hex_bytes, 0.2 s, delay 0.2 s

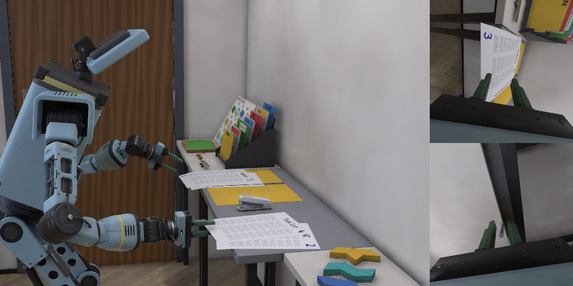R -9 638 1612, 96 3 29, -4 100 0, 24. L -163 576 2186, 86 47 20, 48 -88 2, 42. Base. Camera 641, 0 21 98, 100 -1 0

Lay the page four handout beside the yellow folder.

800800800800800800DD88008008008008008009E0800800800
